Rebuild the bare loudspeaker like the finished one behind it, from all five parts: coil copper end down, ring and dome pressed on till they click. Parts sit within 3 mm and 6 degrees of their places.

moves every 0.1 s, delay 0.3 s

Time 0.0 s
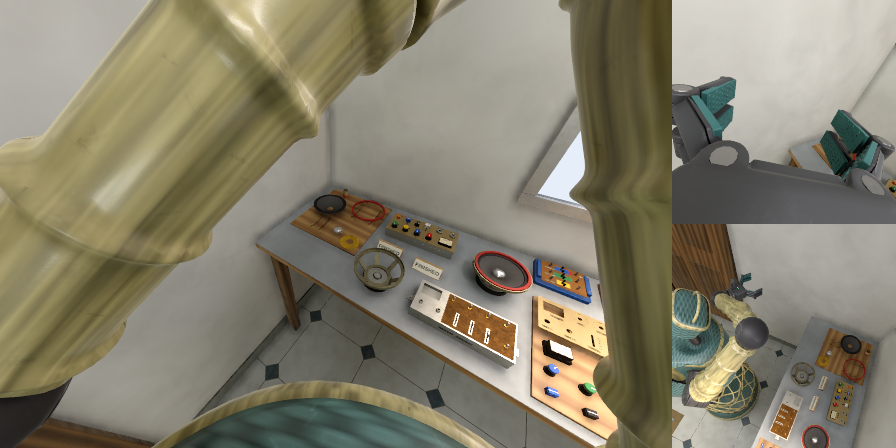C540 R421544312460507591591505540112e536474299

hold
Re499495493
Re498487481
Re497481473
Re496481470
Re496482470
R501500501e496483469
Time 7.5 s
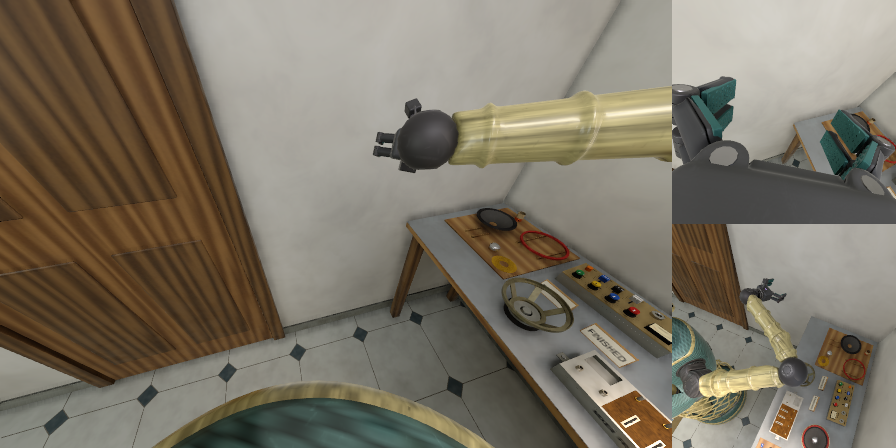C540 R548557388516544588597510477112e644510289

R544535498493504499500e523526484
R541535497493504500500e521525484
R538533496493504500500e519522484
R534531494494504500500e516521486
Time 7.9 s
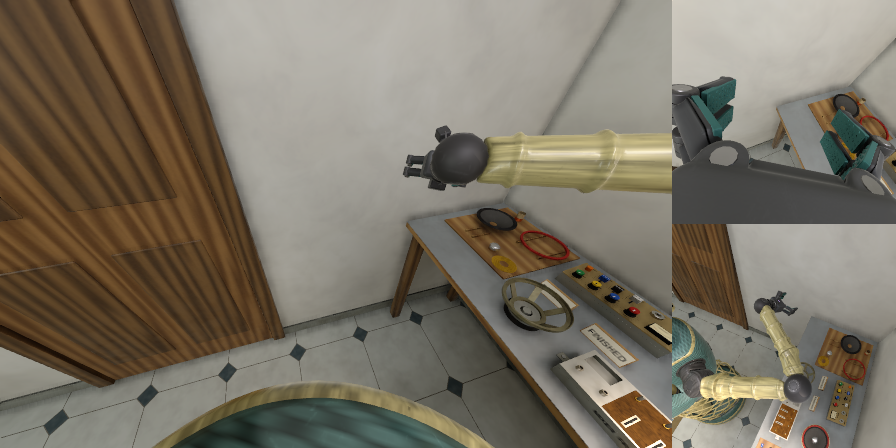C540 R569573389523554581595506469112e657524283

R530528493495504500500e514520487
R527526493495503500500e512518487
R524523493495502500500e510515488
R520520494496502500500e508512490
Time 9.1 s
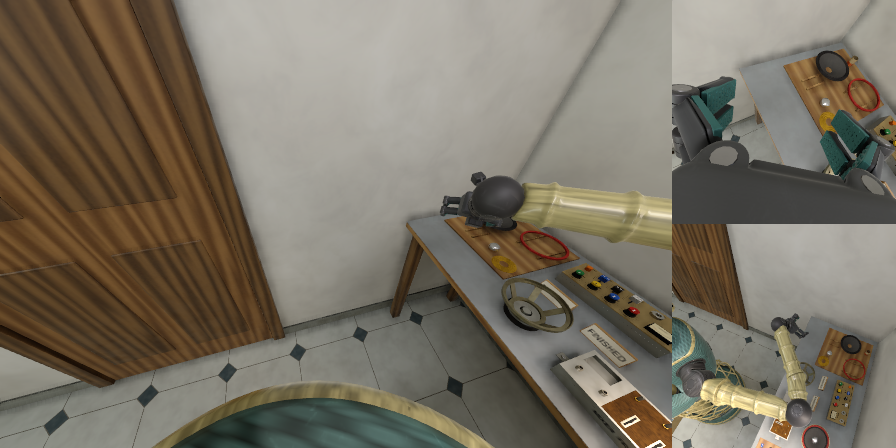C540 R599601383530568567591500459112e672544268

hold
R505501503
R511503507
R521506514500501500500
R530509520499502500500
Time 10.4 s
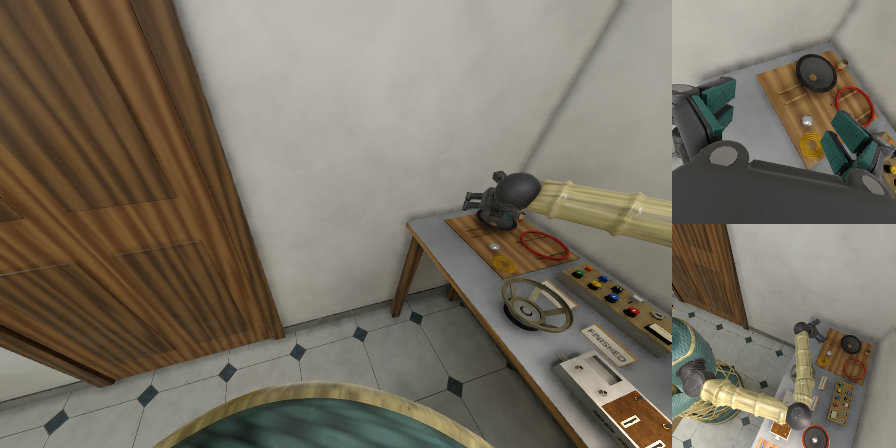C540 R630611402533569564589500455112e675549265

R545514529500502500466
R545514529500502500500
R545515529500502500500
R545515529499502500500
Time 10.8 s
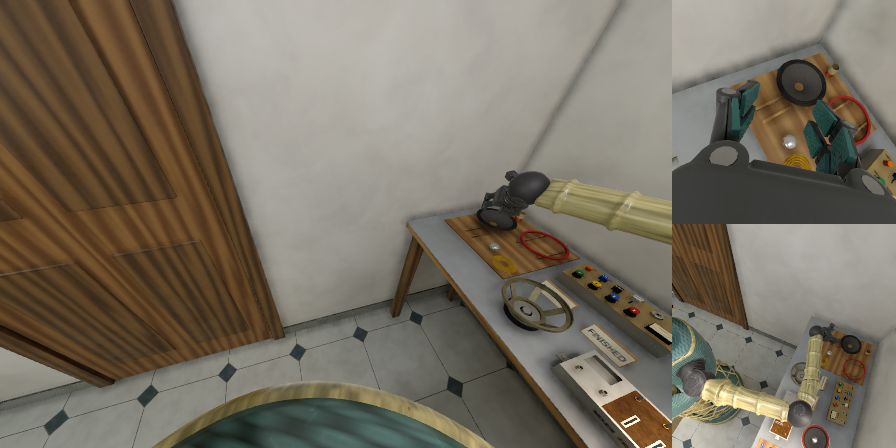C540 R650617414534570562588500452065e674553269

R545516529499502500500
R544515530500502500500
R544516529500502500500
R544516529500502500500e487516526
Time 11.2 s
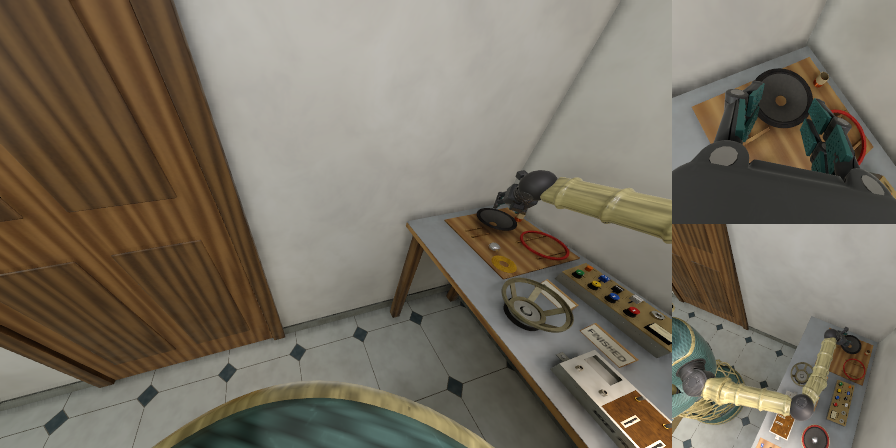C540 R670624427536572560586500450060e671556276

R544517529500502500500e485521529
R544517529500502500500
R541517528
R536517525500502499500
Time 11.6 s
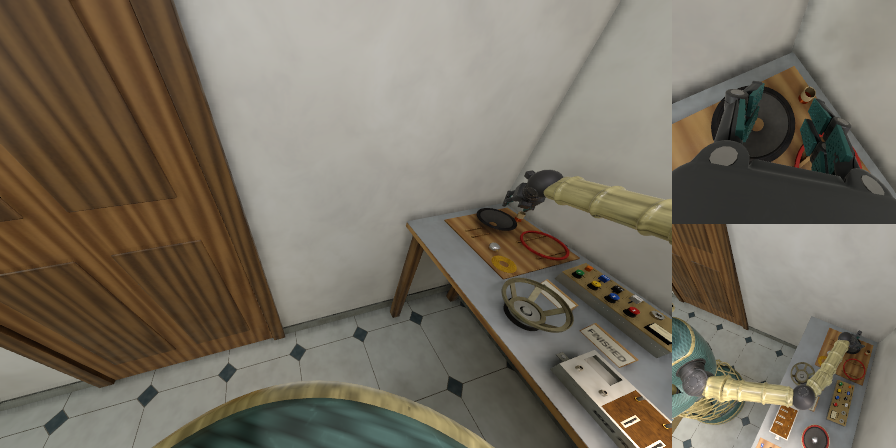C540 R690632439537572558585500447060e666561287

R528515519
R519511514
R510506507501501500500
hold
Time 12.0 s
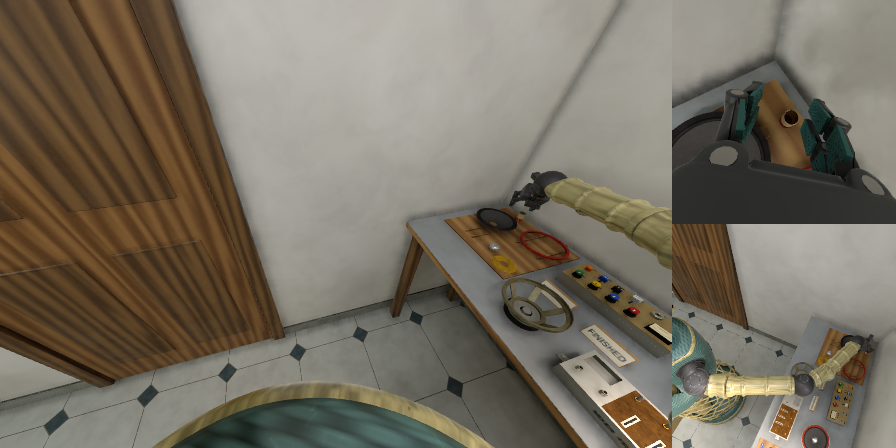C540 R707640450538573557584500445060e657571301

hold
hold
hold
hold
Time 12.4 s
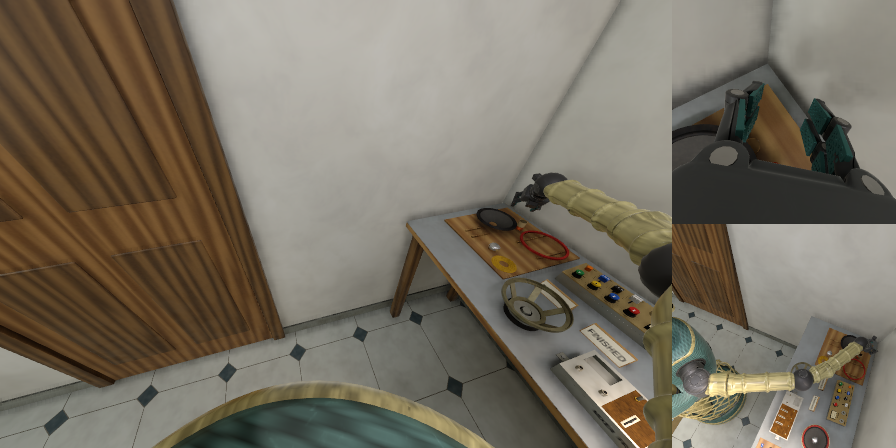C540 R711642453538573557583500444060e652577307

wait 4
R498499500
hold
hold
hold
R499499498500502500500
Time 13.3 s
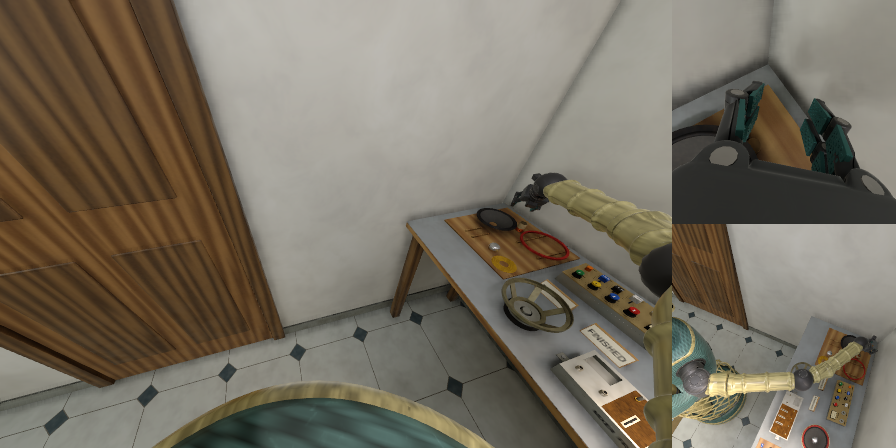C540 R711642453538573557583500444060e652577307

R499498496500505500500
R498497494500509500500
R497497491500513500500
R496498489499516500500
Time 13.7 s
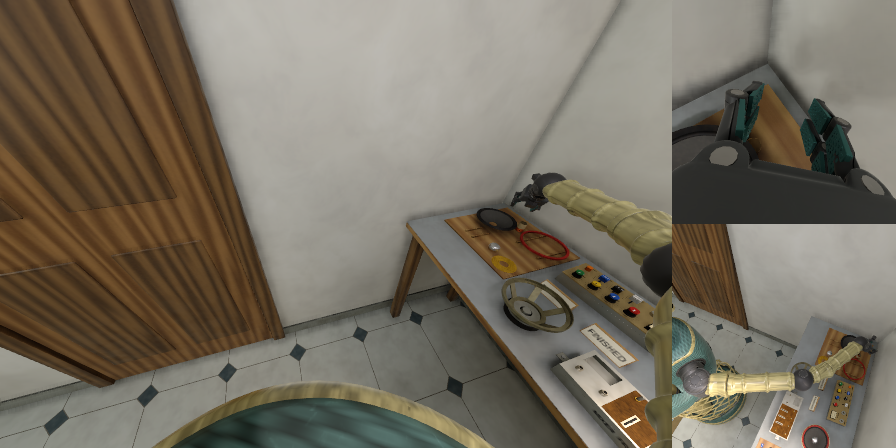C540 R710642452540573556582500442060e652576307

R496498487499518500487
R496498487500519500500
R496497487500520500500
R496498486499520500500
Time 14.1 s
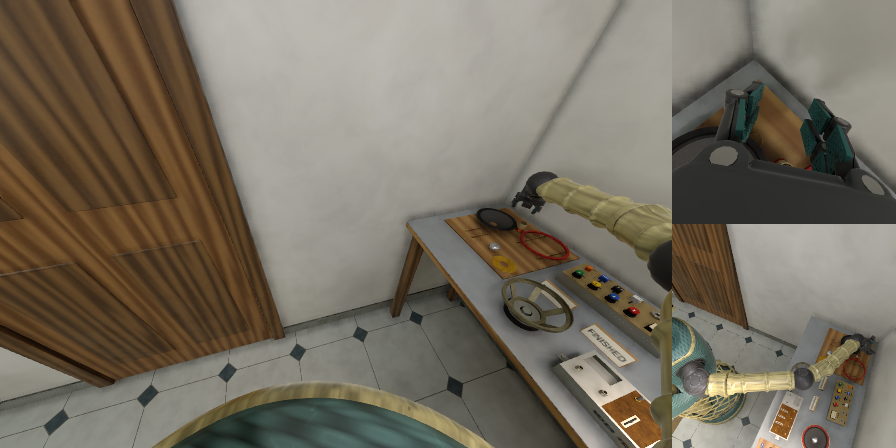C540 R709641448550573547569500427060e652572307

R496498486499520500500
R496498486499520500500
R495497487499520501500
R495498487500520501500
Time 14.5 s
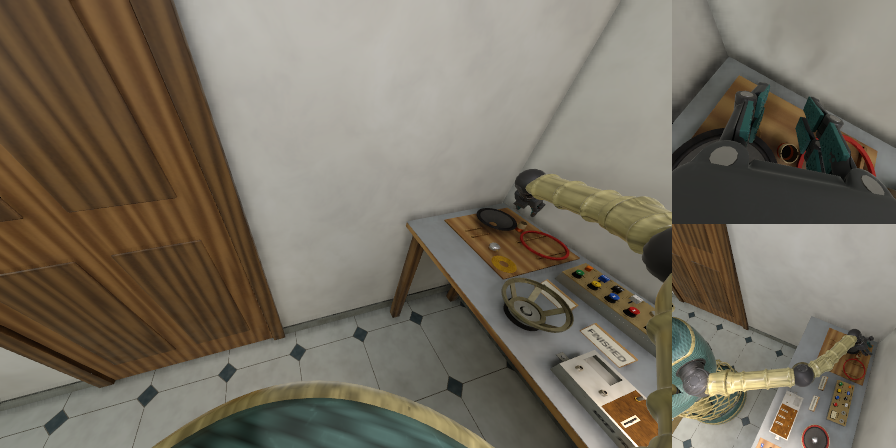C540 R708641442561573531545500411047e650569310

R495499487500519500500
R496500487499518500500
R496500490499516500500
R496501493499511500500
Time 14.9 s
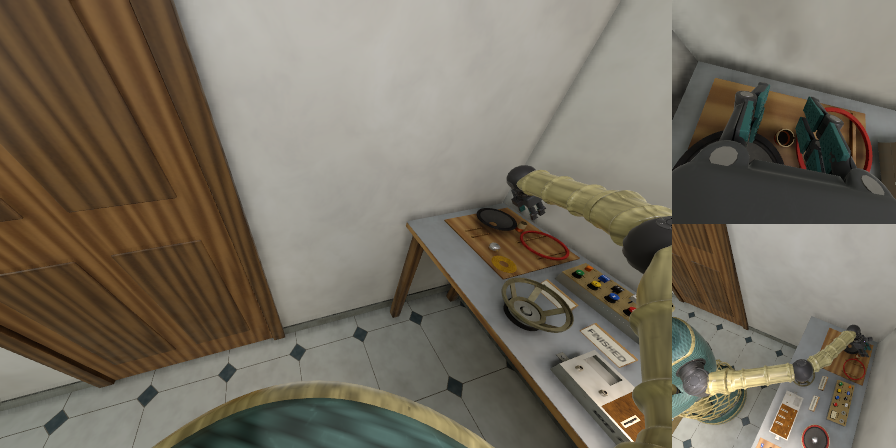C540 R706640437566574512517501401047e645569315

R497501495499507500500
R499500497500504500500
hold
hold
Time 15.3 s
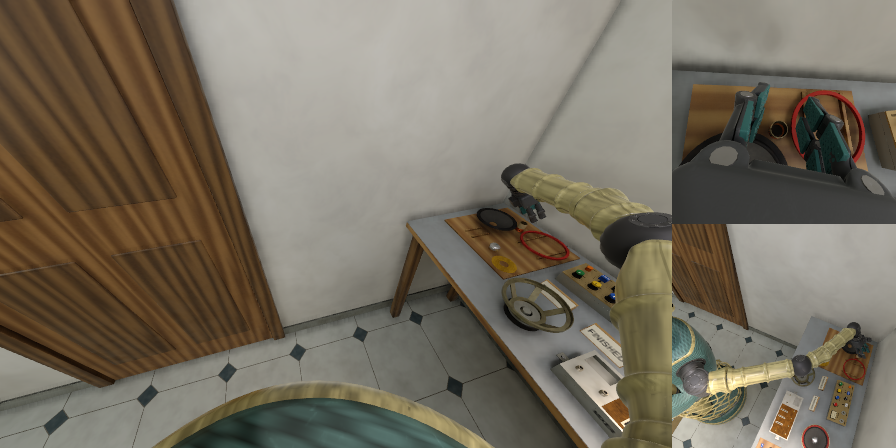C540 R705641433567574498498499400047e640571319

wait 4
R499502499
R499506498
R499510498
R499513499500501501500
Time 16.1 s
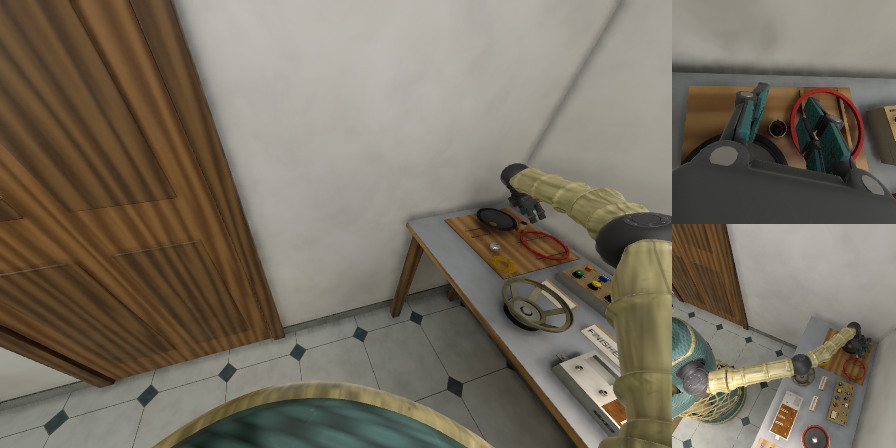C540 R705641432567574497495500400047e639571320

R499514499
R498514499500500500500
R499511500
R499506500
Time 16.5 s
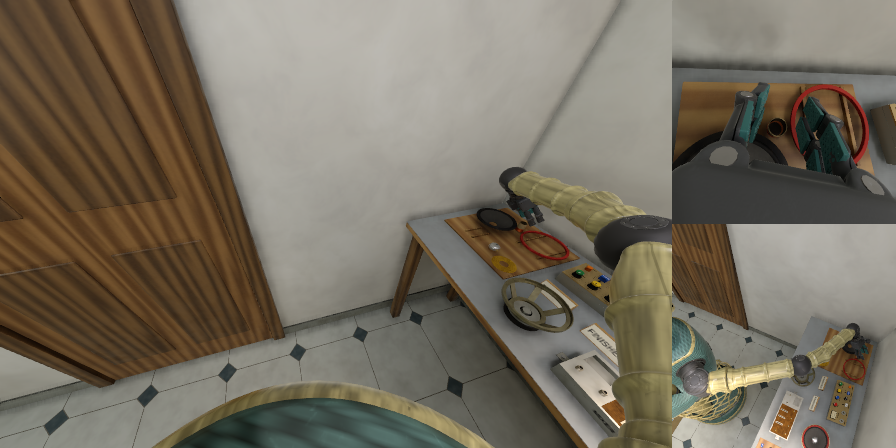C540 R705645432567575496495500400047e639573320

R499502500
hold
R500499500500500500477
hold
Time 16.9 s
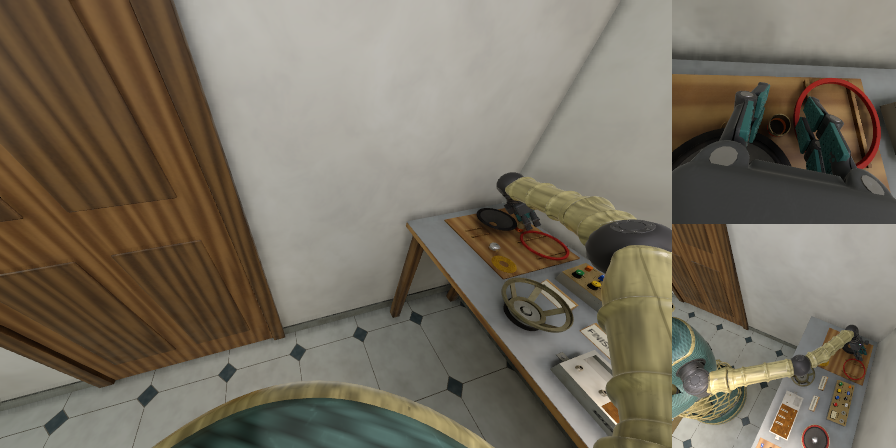C540 R704650432567575496494500400047e638576321

R499500500
hold
hold
R499500500500500500496
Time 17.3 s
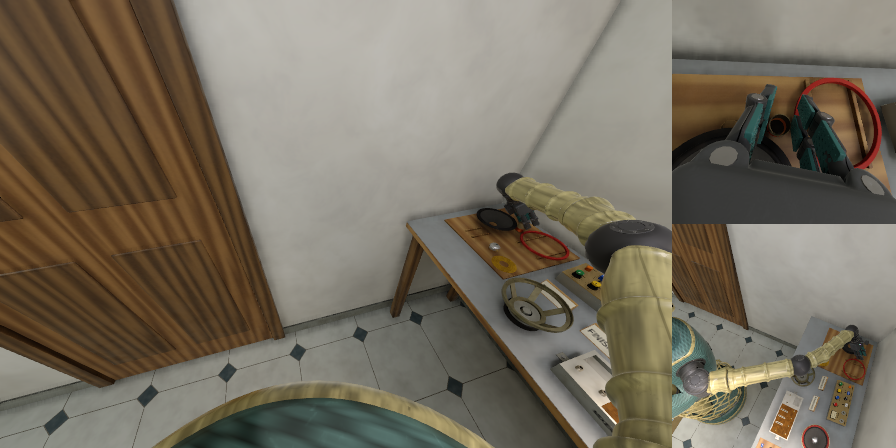C540 R705650432566575496494500400027e638576321

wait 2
R500496500
R499491499
R498482496500499500500
R496475492500497500500
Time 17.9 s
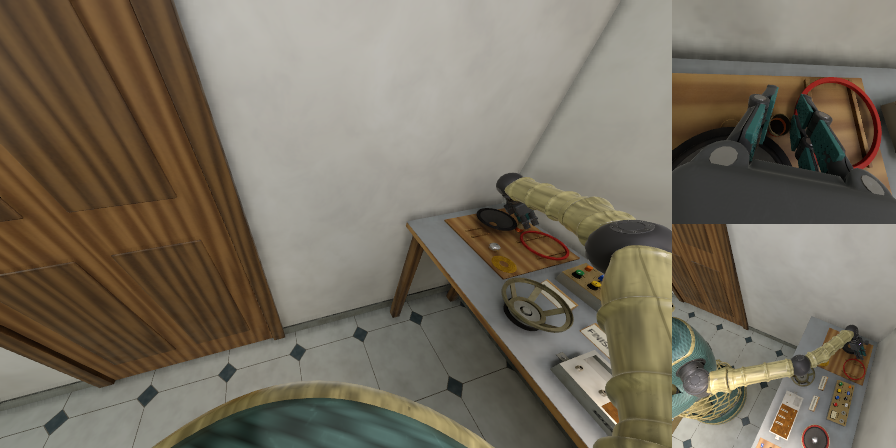C540 R704650432566575496495499400027e638576321

R491472484500495500500
R486472476500493500500
R481476466500490500500
R476480459500488501500e541471445
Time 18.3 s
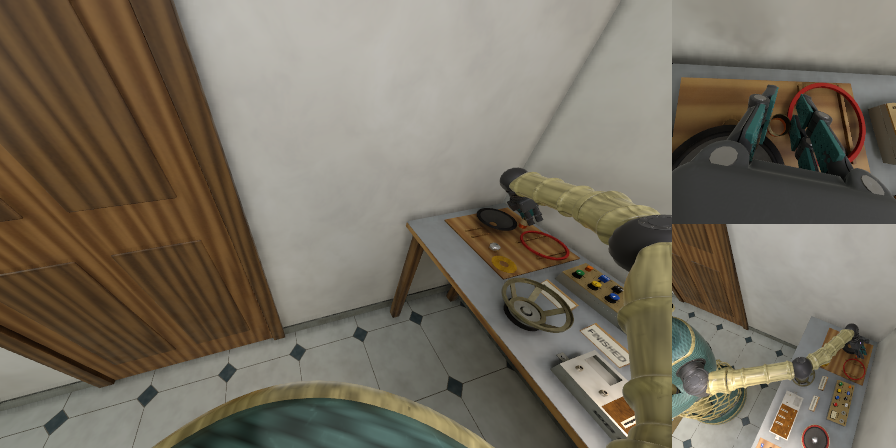C540 R703643429567574498498500400027e642570317

R473485455499488501500e538479442
R472488453499488501500
R472490452499487501500
R471491452499487501500
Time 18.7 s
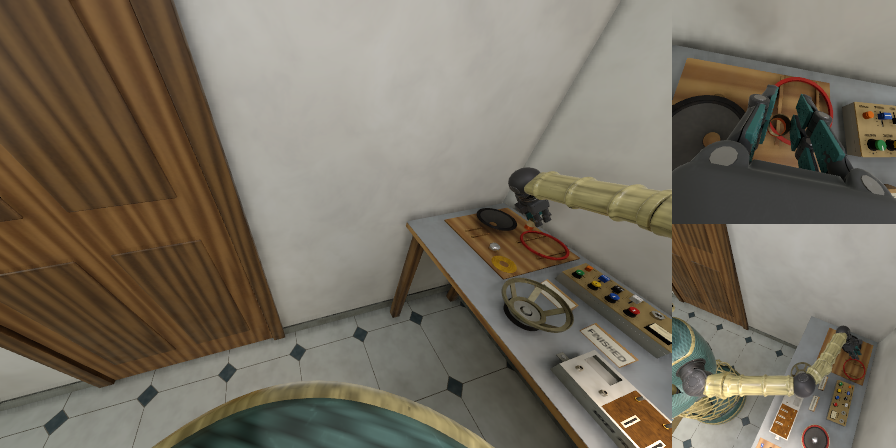C540 R694633415567574510514500401027e658556298

R471493452499487501500
R470494452499487500500
R471495452499487500500
R471496451499487500500
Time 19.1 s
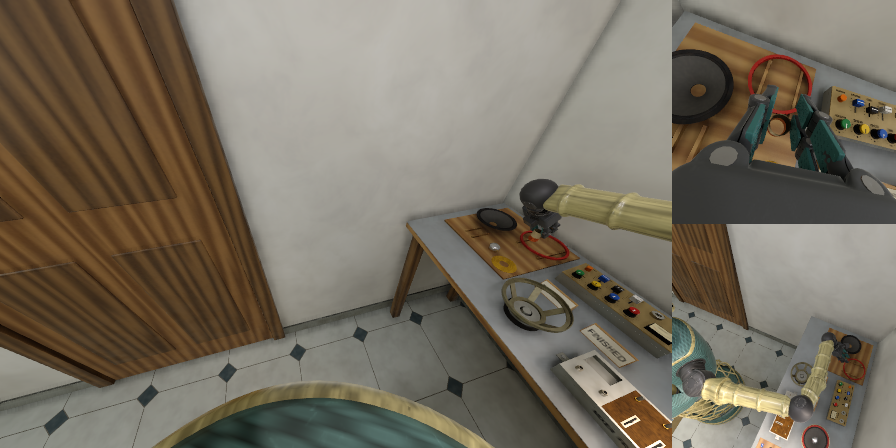C540 R682629394563574522533500406027e672550273

R471497451499486501500
R470498452499486501500e514519444
R470500452499487500500
R471501452500487500500
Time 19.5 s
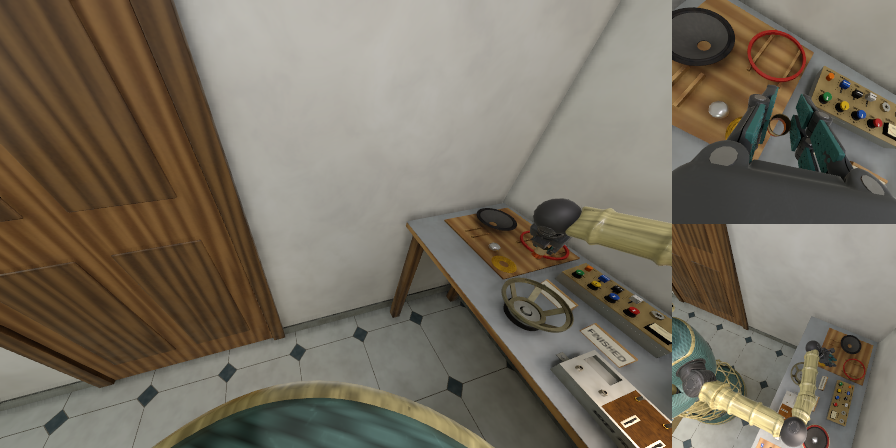C540 R669626374558574534551500414027e680551250

R472504453500487500500
R473509454499487500500
R476516462499489500500
R481521471500491500500
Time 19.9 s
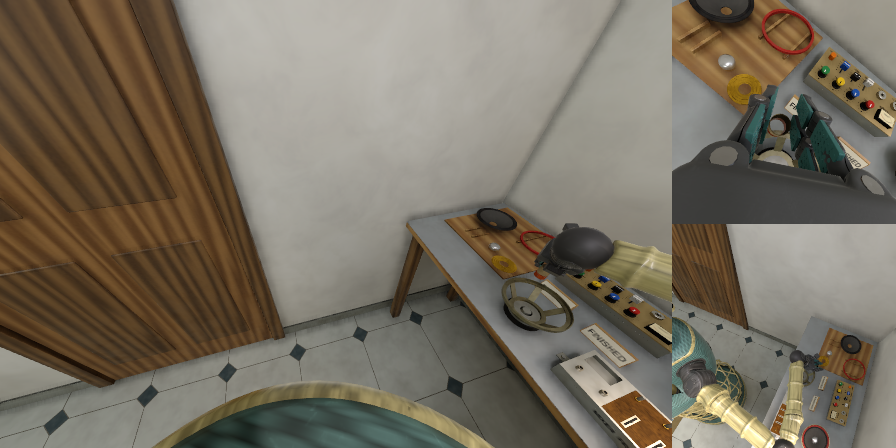C540 R657626353550574545567500426027e685560227

R488525482499494500500
R494525490499496501500
R497521496
R499514498
